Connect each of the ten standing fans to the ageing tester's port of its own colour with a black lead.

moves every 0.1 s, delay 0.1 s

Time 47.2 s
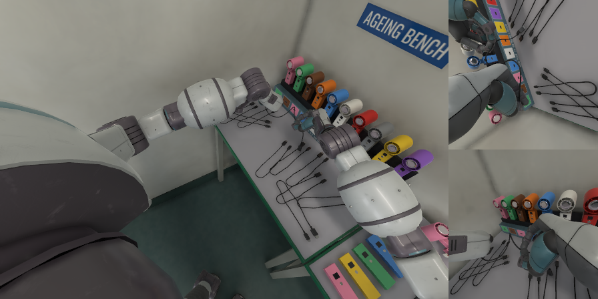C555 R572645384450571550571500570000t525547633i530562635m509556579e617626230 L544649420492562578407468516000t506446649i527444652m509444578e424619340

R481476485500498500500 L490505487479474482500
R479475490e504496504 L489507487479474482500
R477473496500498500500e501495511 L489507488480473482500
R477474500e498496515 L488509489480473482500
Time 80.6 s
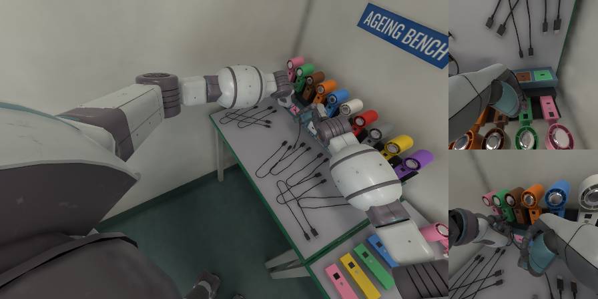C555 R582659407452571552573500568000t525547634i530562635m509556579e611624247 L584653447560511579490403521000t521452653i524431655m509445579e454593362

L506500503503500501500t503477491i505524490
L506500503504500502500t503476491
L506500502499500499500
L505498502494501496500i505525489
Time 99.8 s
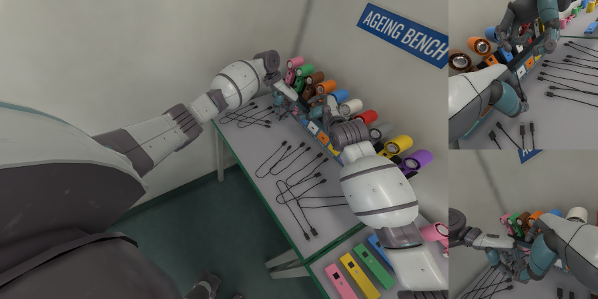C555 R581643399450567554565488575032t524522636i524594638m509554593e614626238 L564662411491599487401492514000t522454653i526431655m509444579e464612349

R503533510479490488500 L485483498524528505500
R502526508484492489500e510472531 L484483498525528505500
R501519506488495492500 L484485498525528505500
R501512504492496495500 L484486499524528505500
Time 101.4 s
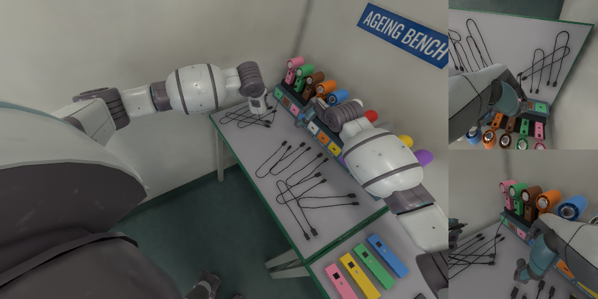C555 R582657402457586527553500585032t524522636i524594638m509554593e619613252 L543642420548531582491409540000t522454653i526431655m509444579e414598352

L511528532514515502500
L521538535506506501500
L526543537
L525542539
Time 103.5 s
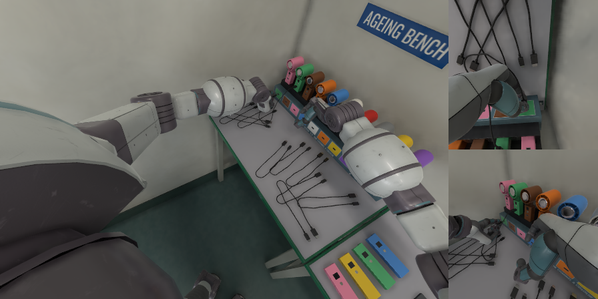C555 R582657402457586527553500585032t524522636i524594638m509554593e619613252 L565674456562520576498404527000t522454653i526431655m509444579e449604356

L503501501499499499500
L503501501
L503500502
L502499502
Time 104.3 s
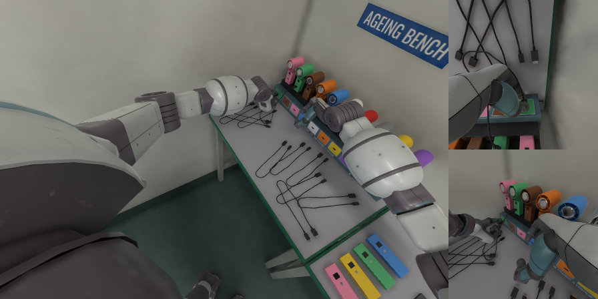C555 R582657402457586527553500585032t524522636i524594638m509554593e619613252 L567674458561521576497404528000t522454653i526431655m509444579e452604356

L505500502
hold
hold
hold
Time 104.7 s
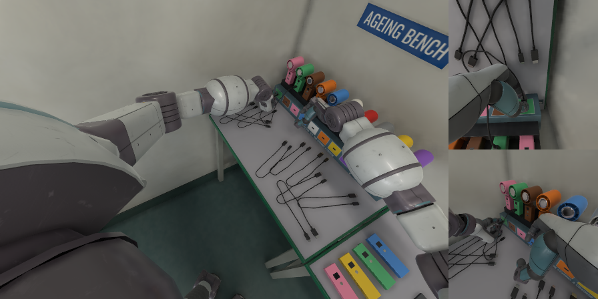C555 R583657402457586527553500585032t524522636i524594638m509554593e619613252 L567674458561521576497404528000t522454653i526431655m509444579e452604356

L504500501503501502500t502480493i503520492
L504500501504501502500t502475490i503525489
L505500501499500499500
L504500502493499496500t502475490i501526488
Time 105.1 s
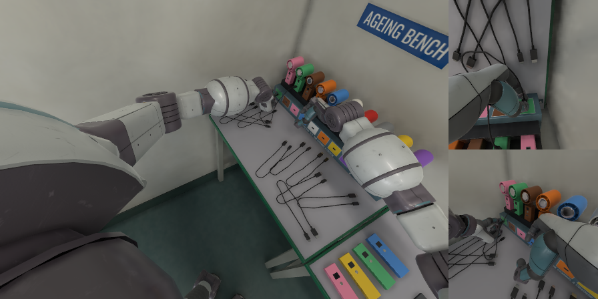C555 R582657402457586527553500585032t524522636i524594638m509554593e619613252 L567674458561520577498404526000t523453653i530432655m509444579e452604356

L504500502498500499500
L505501502505501503500
L506500501502501501500
L506499501495500497500
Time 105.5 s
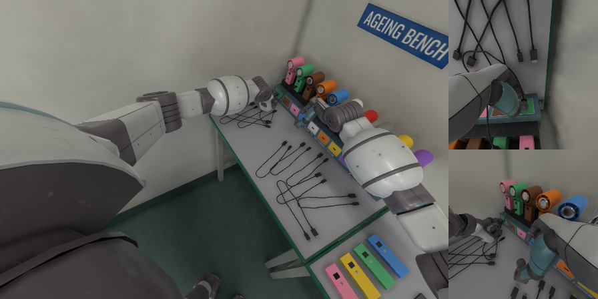C555 R582657402457586527553500585032t524522637i524594638m509554593e619613252 L567674458561520577498404527000t521453653i526432655m509444579e453604356

L506499502498500499500
L506501501505501503500
L506500501502501501500
L507499501495500497500
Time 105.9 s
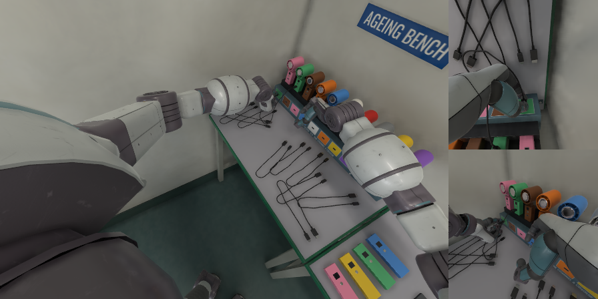C555 R583657402457586527553500585032t524522636i524594638m509554593e619613252 L568674458561521576499404527000t521453653i526432655m509444579e453604356

L506499502498500499500
L506501501506501502500
L507501501505501502500
L507500501499501499500
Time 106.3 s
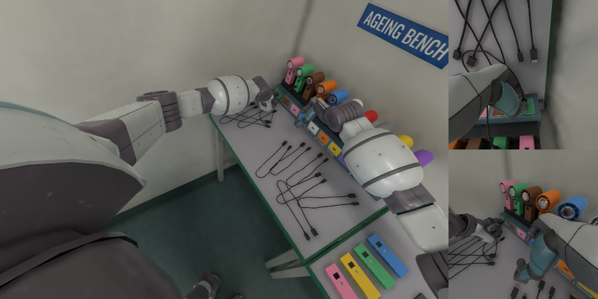C555 R583657402457586527553500585032t524522636i524594638m509554593e619613252 L568674458561520577499403525000t521453653i526432655m509444579e453604356

hold
L506499502
hold
hold
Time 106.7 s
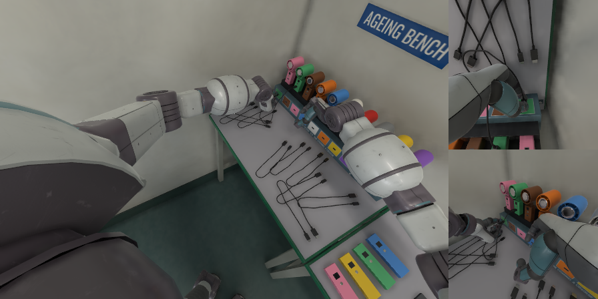C555 R583657402457586527553500585032t524522636i524594638m509554593e619613252 L568674458561521576498404528000t521453653i526432655m509444579e453603356

L507500501503501501500t504472488i504530486
L507500502504501502500t504469487i505532484
L507500502498500499500t504469486i505533483
L507499502493499496500t505468486
L507499502498500498500t505468486i506533484
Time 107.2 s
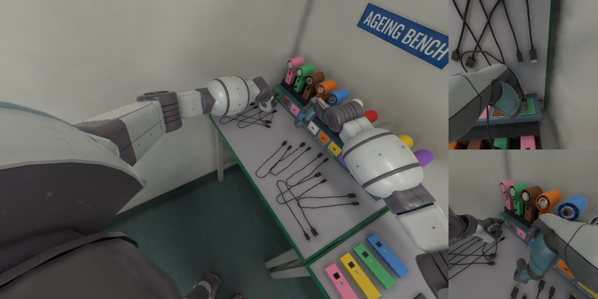C555 R583657402457586527553500585032t524522636i524594638m509554593e619613252 L568674458561521576498404528000t520453652i525432655m509444579e453603357

L508501501506502502500
L508501501502501501500
L508499501494500497500
L507499502498500499500
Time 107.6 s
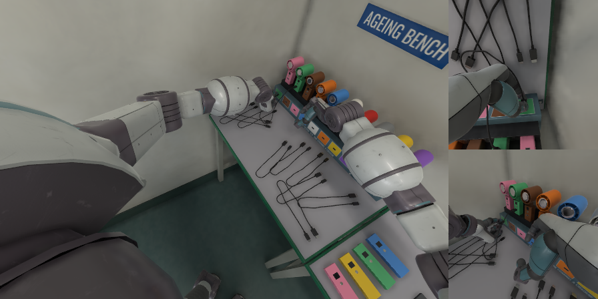C555 R583657402457586527553500585032t524522637i524594638m509554593e619613252 L568674458561521576498404528000t520453653i525432655m509444579e454603357

L507501501506501503500
L508501501502501501500
L508499501494500496500
L508499502498500498500
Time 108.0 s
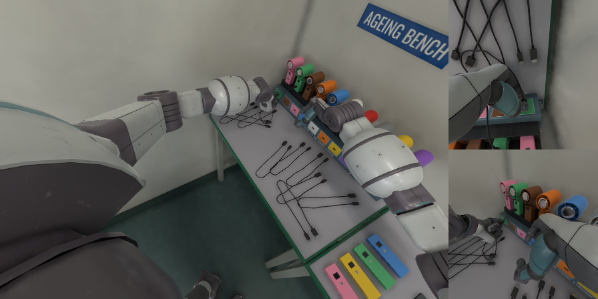C555 R583657402457586527553500585032t524522636i524594638m509554593e619613252 L568674458561521576498404528000t520453653i525432655m509444579e454603357

L508501502506501503500
L508500501502501501500
L508499501494500497500e507494504
L508500502498501499500e506494504
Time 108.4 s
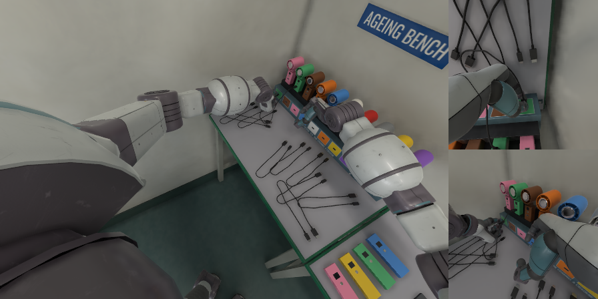C555 R583657402457586527553500585032t524522637i524594638m509554593e619613252 L568674458561521577497404528000t520453653i525432655m509444579e454602357

L508501502506502503500
L509501501502501501500
L509499501494500496500
L508499502495500497500
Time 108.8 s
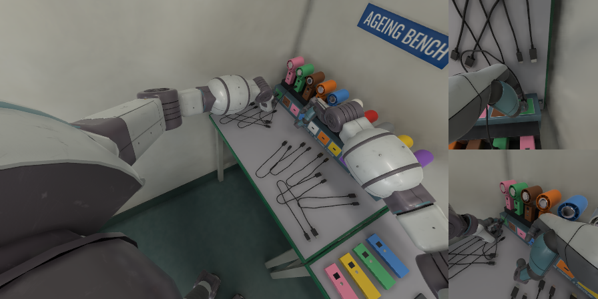C555 R582656402457586527553500585032t524522637i524594638m509554593e619613252 L568674458561521576498404528000t520453653i525432655m509444579e454601358

L508500502501501500500
L508500501504501502500
hold
hold
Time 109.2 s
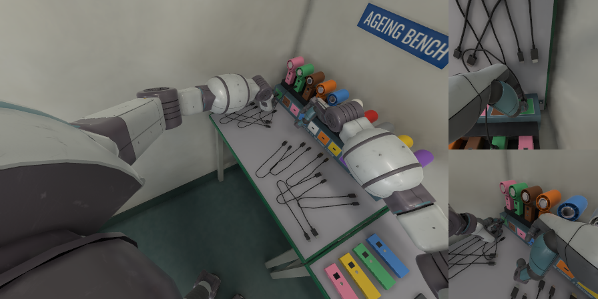C555 R583657402457586527553500585032t524522637i524594638m509554593e619613252 L568674458561521577498404528000t520453653i525432655m509444579e454601358

hold
L509500502503501501500t506464483i507537480
L509501502505501502500t506463483
L509500501498501499500i507538480
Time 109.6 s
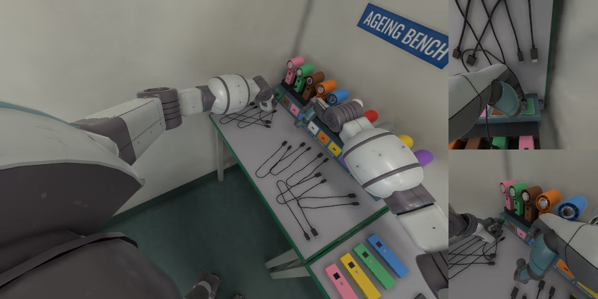C555 R583656402457586527553500585032t524522636i524594638m509554593e619613252 L568674458561520577499403526000t521453652i525432655m509444579e454602357

L509499502492500495500
L509500502498500498500
L510501501506502503500
L510500501502501501500
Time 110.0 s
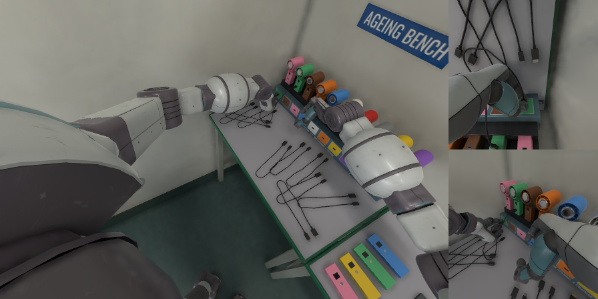C555 R583656402457586527553500585032t524522637i524594638m509554593e619613252 L568675458561521577497404528000t521453653i525432655m509444579e454601358

L510499503494500497500
L510500503498500499500e509494503
L511501502506502503500
L511501502502501501500
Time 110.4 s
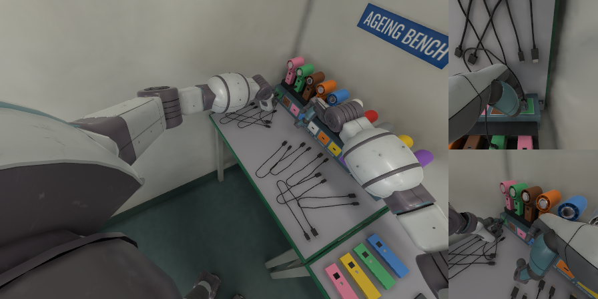C555 R583656402457586527553500585032t524522636i524594638m509554593e619613252 L568674459561521577498404528000t521453653i525432655m509444579e454600358

L511500502494500496500
L511500503498501499500
L510501502506502503500
L509500501502501501500
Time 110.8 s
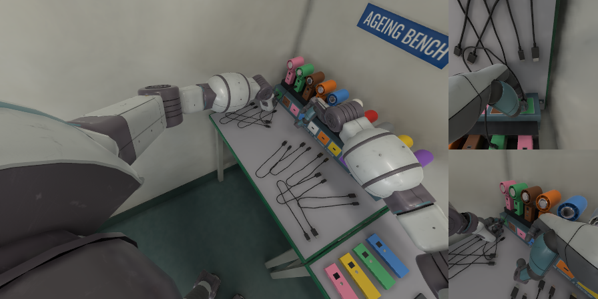C555 R583656402457586527553500585032t524522636i524594638m509554593e619613252 L569675459561521576498404528000t521453653i525432655m509444579e455600358

L509499502494500496500
L509500502498500499500e509494503
L509501502506501503500
L509500502502501501500
